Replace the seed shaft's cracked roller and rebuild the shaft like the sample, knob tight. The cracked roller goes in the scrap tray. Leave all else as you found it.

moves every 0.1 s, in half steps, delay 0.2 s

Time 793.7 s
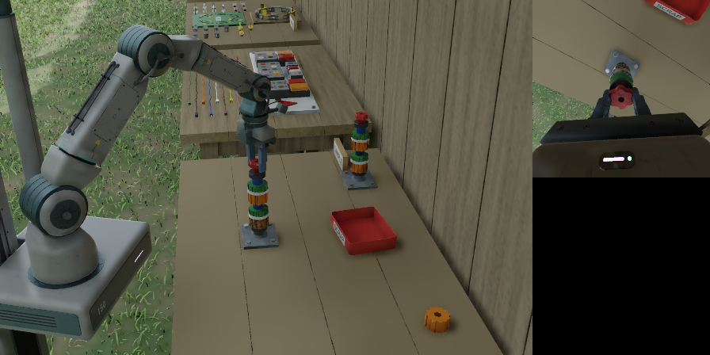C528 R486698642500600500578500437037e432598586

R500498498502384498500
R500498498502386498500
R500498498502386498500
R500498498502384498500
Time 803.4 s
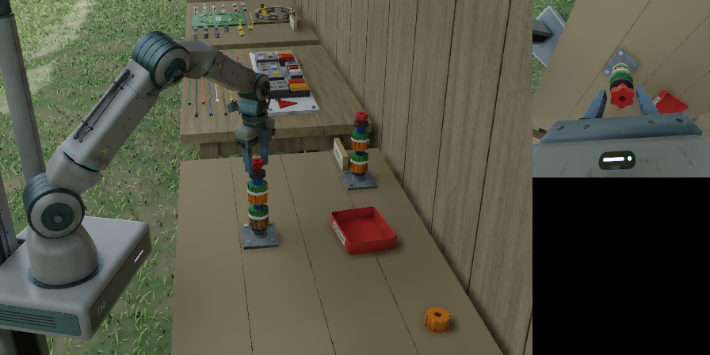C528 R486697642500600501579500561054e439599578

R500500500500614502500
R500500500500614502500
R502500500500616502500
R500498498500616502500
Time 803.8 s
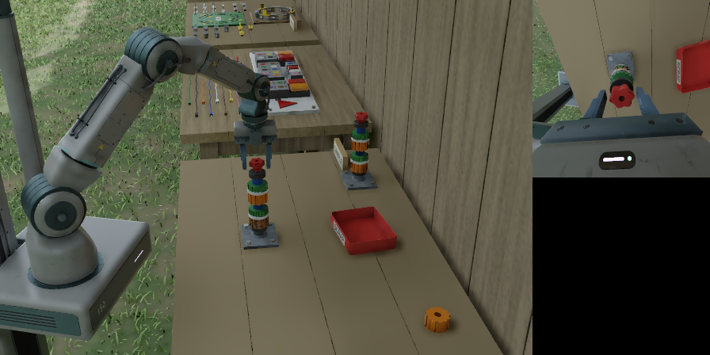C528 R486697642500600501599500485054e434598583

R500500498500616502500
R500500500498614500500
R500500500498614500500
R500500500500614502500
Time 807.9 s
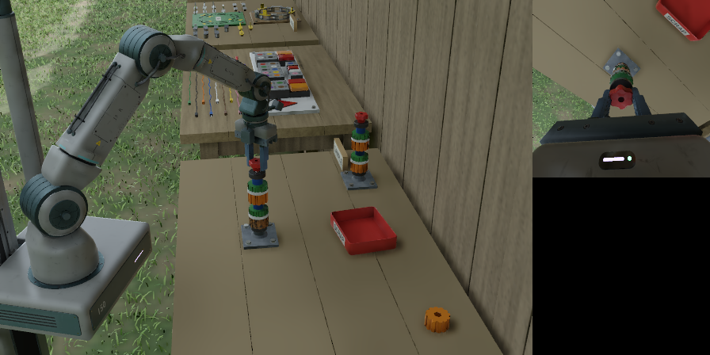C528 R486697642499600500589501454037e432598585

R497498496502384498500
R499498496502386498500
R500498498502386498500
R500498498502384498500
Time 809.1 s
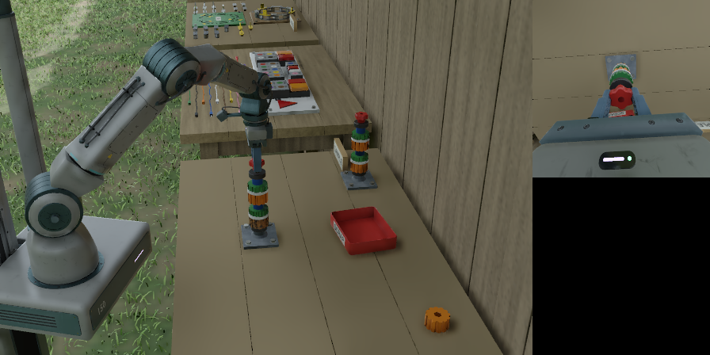C528 R486697642500600499482501598037e446603573

hold
R500498500502500500500
hold
R500498498502500500517
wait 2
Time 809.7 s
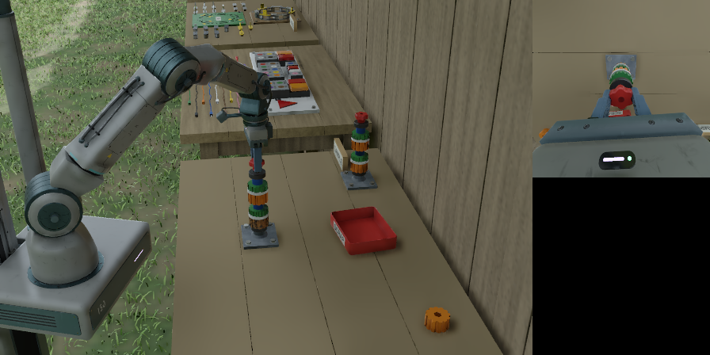C528 R486697642500600499481501598037e445603572

hold
R500502502500508500500
R500500500500546502500
R500500500500586502500
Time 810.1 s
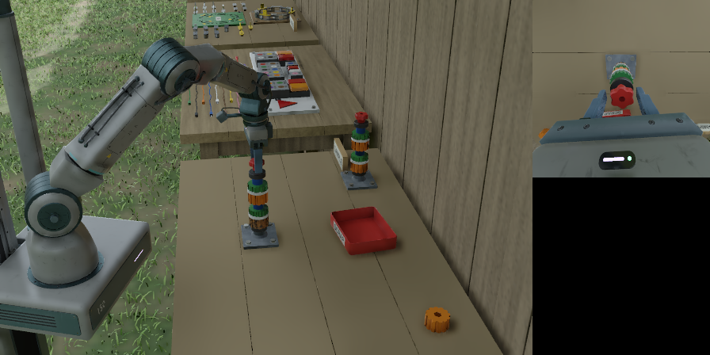C528 R486697642500600500482500598054e445602572

R500500500500610500500
R498500500500614500500
R498498500500616502500
R500500500500616502500
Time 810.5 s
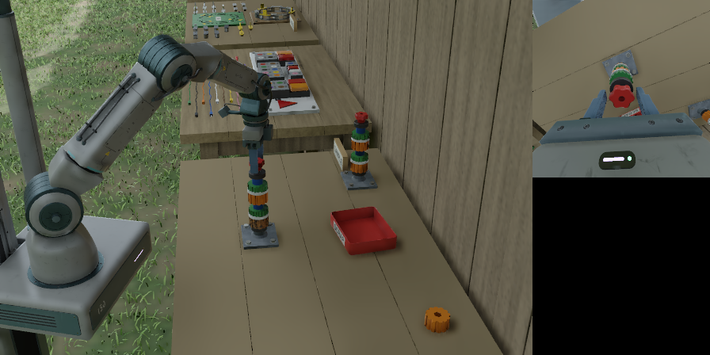C528 R486697642500600500540500592054e441600576

R500500500500614502500
R500500500500614500500
R500498498500616502500
R500500498500616502500
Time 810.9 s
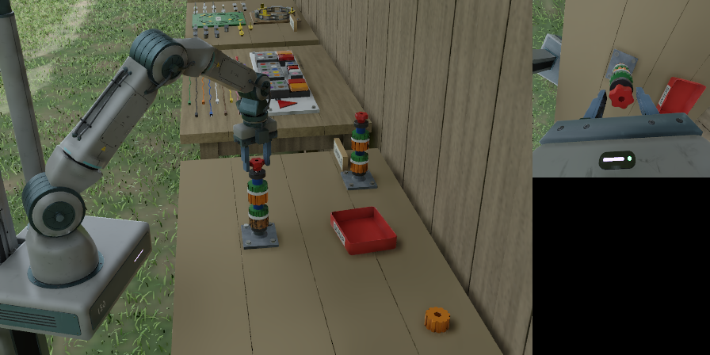C528 R486697642500600501594500535054e436598580

R502500500500614502500
R500500500500614500500
R500500500500616500500
R500500498500616502500
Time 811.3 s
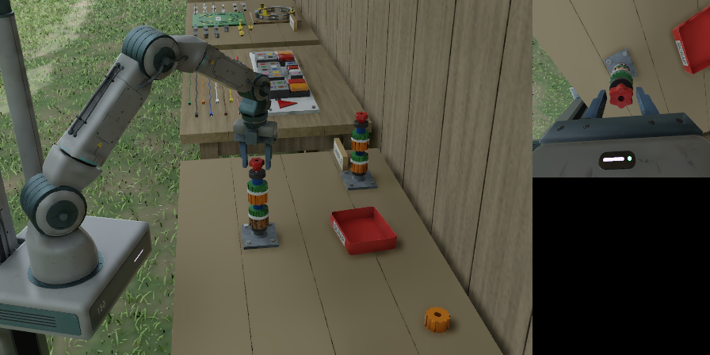C528 R486697642500600501590500457054e432597585

R500500498500614502500
R500500498500614502500
R500500500500614502500
R500500500500616502500
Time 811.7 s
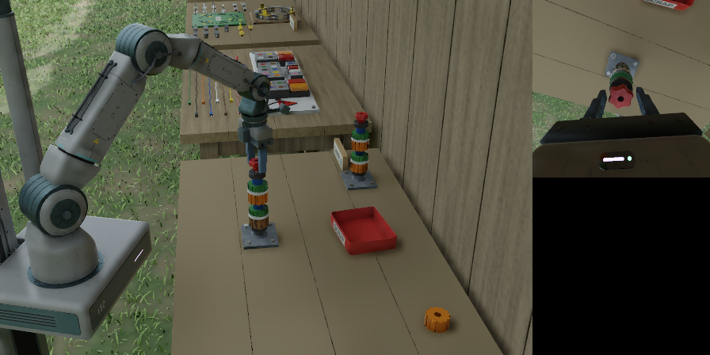C528 R486697642500600500531500405054e428597589

R500500500500616502500e474504530
R500500500500616500500
R500500500500614500500
R500500498500614500500
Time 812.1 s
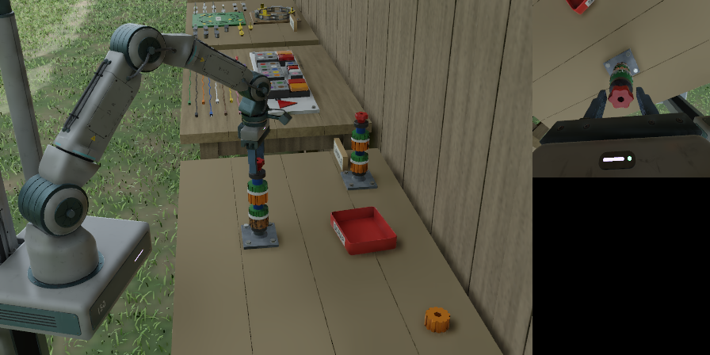C528 R486697642500600500453500412054e423598595

R500500498500614502500
R500500498500616502500
R500500500500616500500
R500498500500608500500
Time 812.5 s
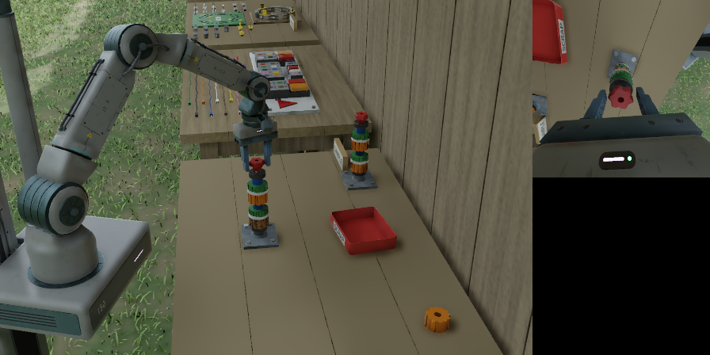C528 R486697642500600500404500473054e419599600

R500498500500570500500
hold
R500502500500504500500
R500500500
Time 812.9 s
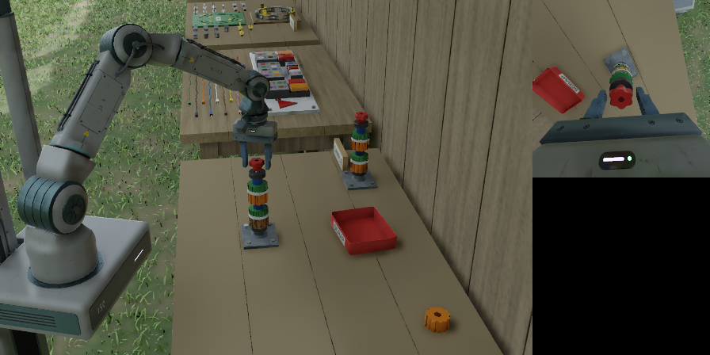C528 R486697642500600500406500533054e416601603

hold
hold
R500500498
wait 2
R500500500500500500460
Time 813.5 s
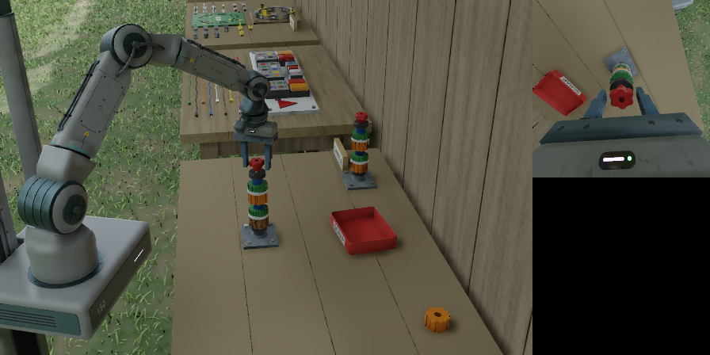C528 R486697642500600500406500533054e416601603

R500500500500500500460
R500500500500500500460
R500500500500500500490
R500500500500476500490
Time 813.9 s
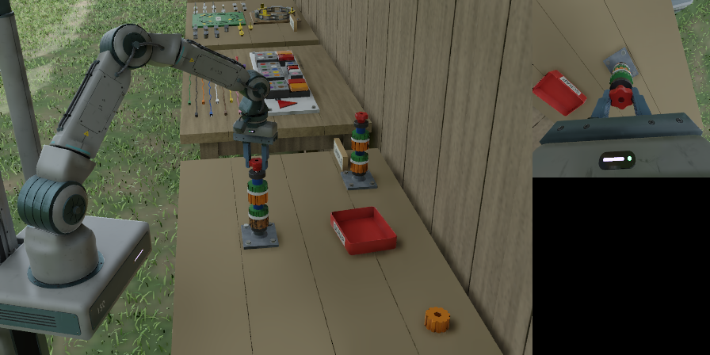C528 R486697642500600500406500533037e416601603

R500500500500434500490
R500498500500400500500
R500498500500388498500
R500498500500386498500
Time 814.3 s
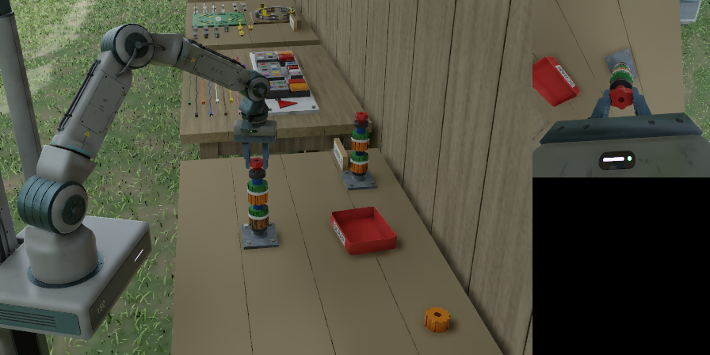C528 R486697642500600500400500495037e418600601

R500498500500386498500
R500498500500386498500
R498498500500386498500
R498498498502386498500
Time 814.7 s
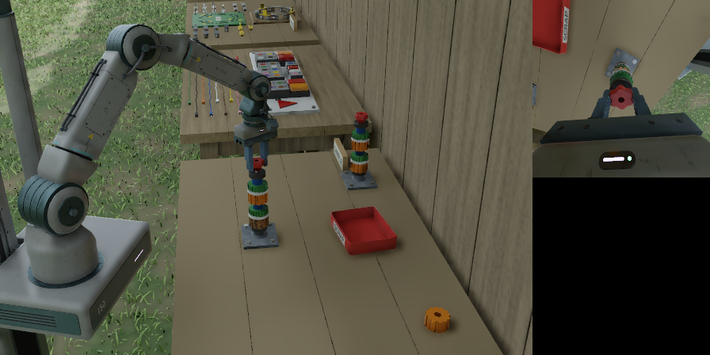C528 R486697642500600500426500432037e422598597

R498498498502386498500e513496480
R498498498502386498500
R498498498502386498500
R498498498502386498500
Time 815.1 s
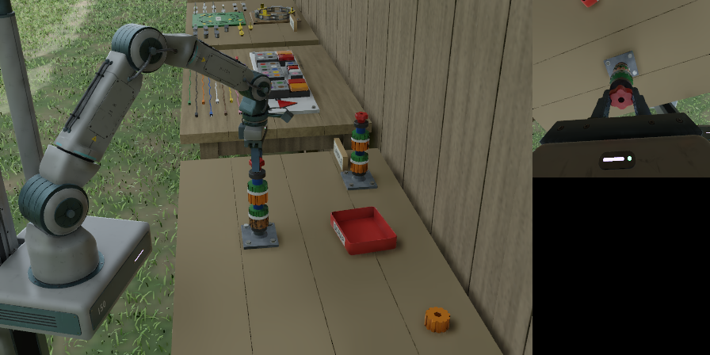C528 R486697642500600500507500400037e426598591

R498498498502386498500
R498498498502386498500
R497498496502386498500
R497498496502386498500
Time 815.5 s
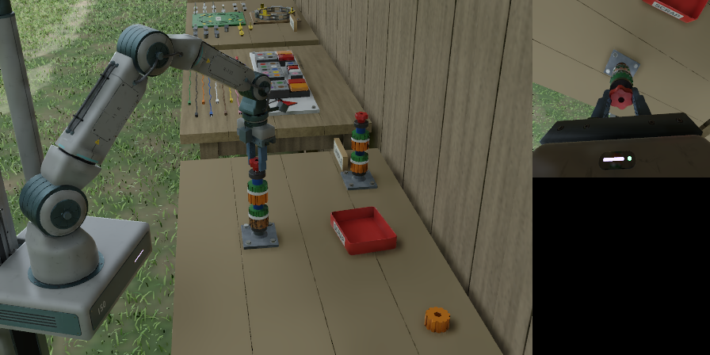C528 R486697642500600500576500435037e431598586

R497498496500388498500
R497498496500388498500
R497498496500386498500
R499498496500386498500
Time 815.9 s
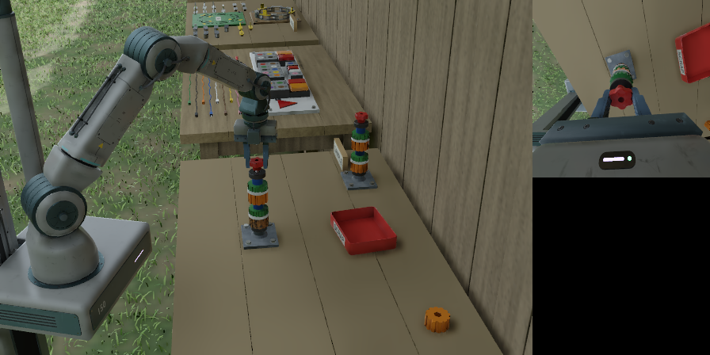C528 R486697642499600500600501508037e436599582

R499498496502386498500
R499498496502386498500
R500498498501386496500
R500494498501410496500
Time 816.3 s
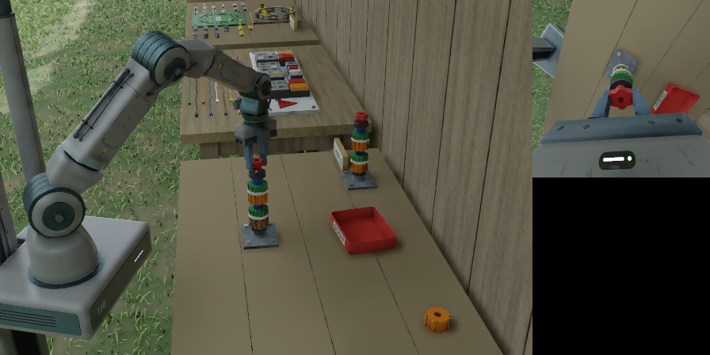C528 R486697642499600500564501577037e441600577

R500488498502452498500
R500486498
hold
hold
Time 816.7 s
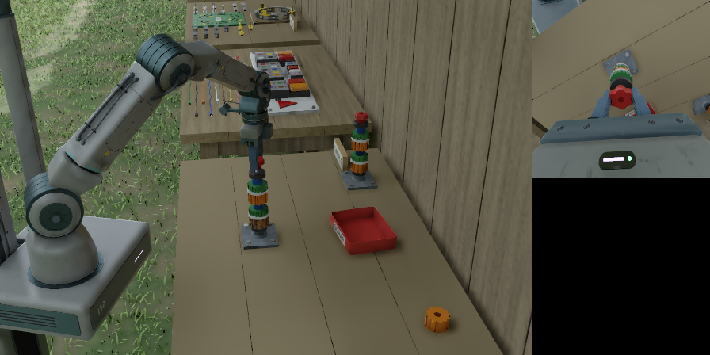C528 R486695642500600500527500596037e442601574

hold
R500480498
R503466491500506500500
R515480467500532500500
R529516437500560500500
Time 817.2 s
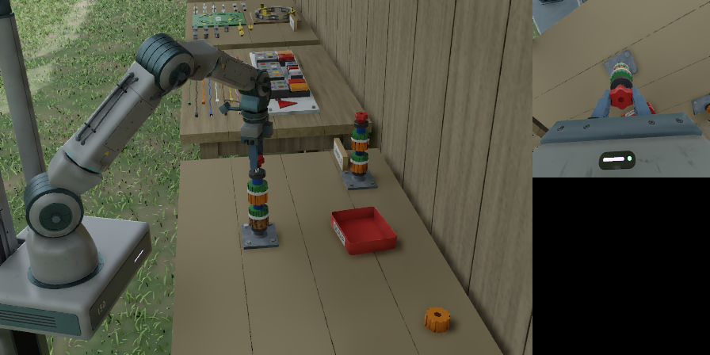C528 R486692642500600500528500596037e441599573

R538546419500576500500
R539562415500580502500
R538570417500582500500
R538574419500582500500e514510496
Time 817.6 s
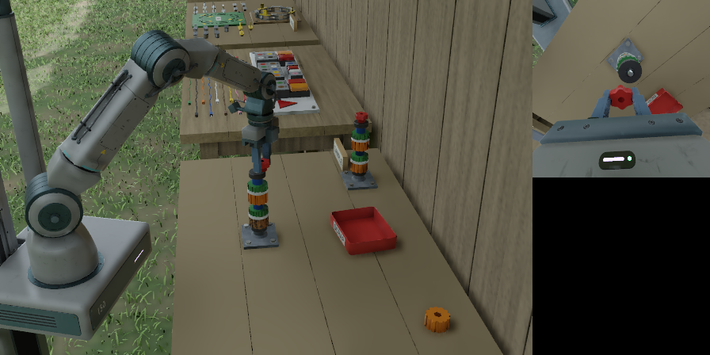C528 R492697629500600500564500577037e442598569

R535576426500586500500e515516504
R530580435500590500500e522522509
R524584448500592500500e523530517
R518586461500594500500e524534527
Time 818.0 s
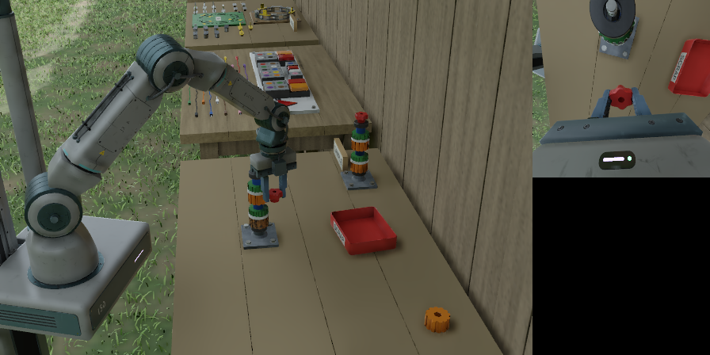C528 R499712614500600500596500528037e445601569

R510588476500594502500e522540537
R506588487500594502500e521544543
R501590494500594500500e520550548
R500586498500592500500
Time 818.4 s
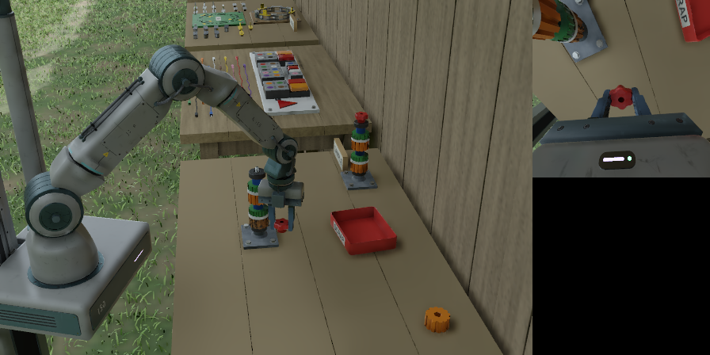C528 R502729606499600500593501463037e450609576

R500578500500582500500
R500568500500566500500
R500548500500540500500
R500530500
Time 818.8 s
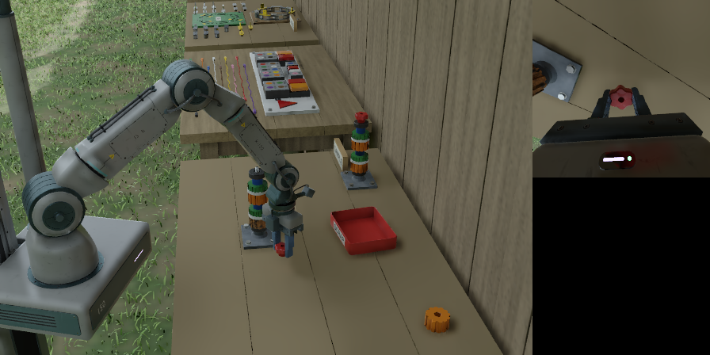C528 R502746606500600500555500417037e453620584

R500514500
hold
hold
R500502500500500500540
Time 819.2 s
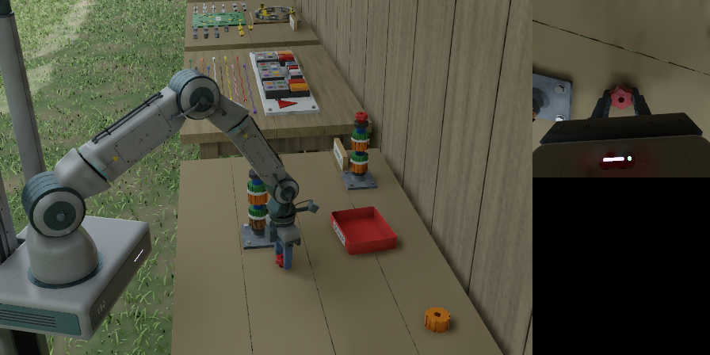C528 R502752606500600500545500411037e455622585

R500502500500500500540
R500500500500500500527
hold
R498488498
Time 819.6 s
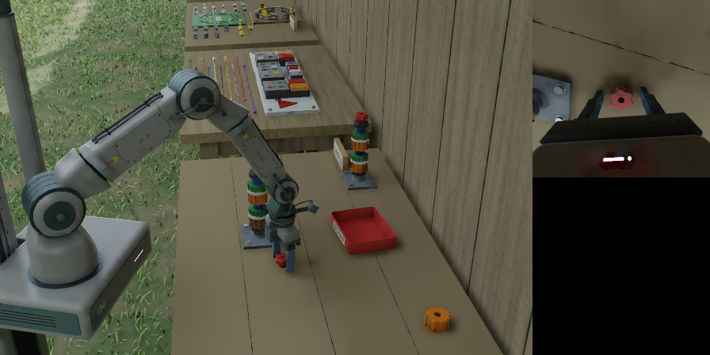C528 R502752606500600500545500410077e455623586

R498470498
R493448507505496493500
R483436521511492480500
R469442535517490469500
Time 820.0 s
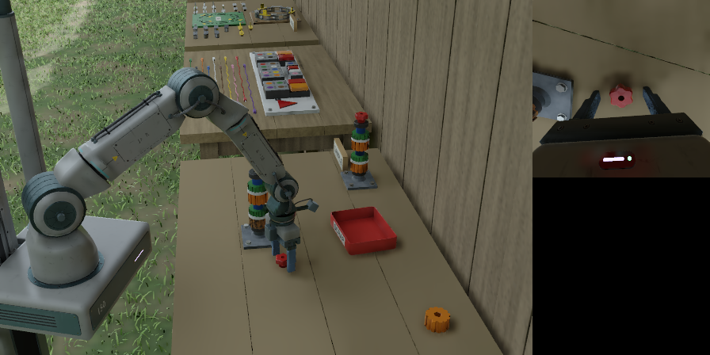C528 R502748606500600500545500411078e452618584

R461458547520488462500
R457472551524486458500
R457478551528486457500
R455478551530486457500
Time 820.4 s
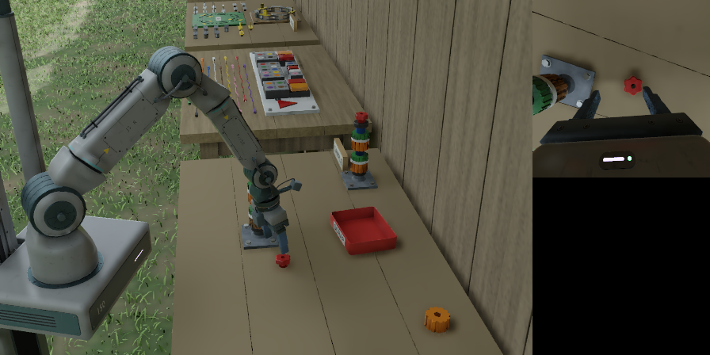C528 R496738614522597513551500414078e442605583

R455476551530486457500
R454474554530484459500
R454474554532486459500
R457476547531486463500
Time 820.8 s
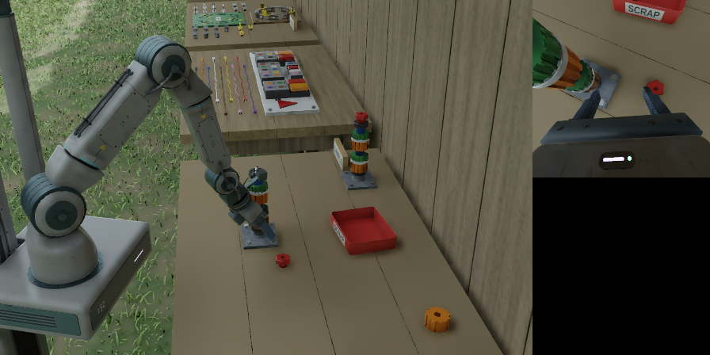C528 R487734624546582535560500420078e439603584

R462480540528488469500
R474482528519492479500
R488492514510496488500
hold
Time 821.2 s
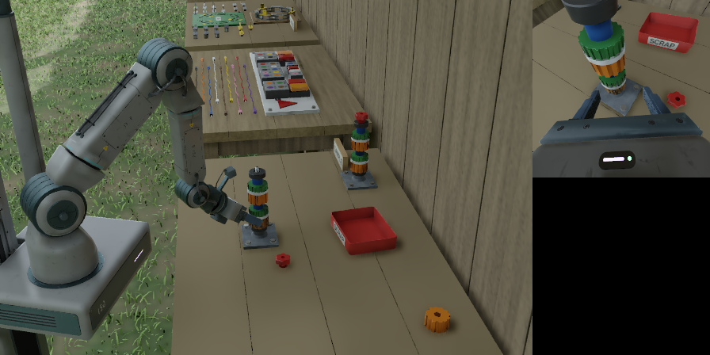C528 R479730633559560554567500426078e441607589

hold
hold
hold
R512504512
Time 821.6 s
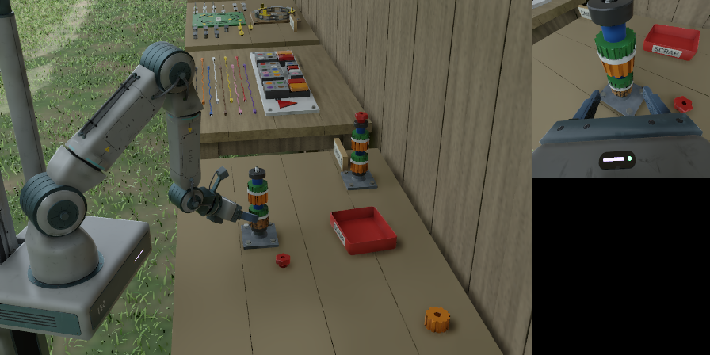C528 R478729634560557556568500427078e441608590

R526510524
R538514535
R540514534
R535508531
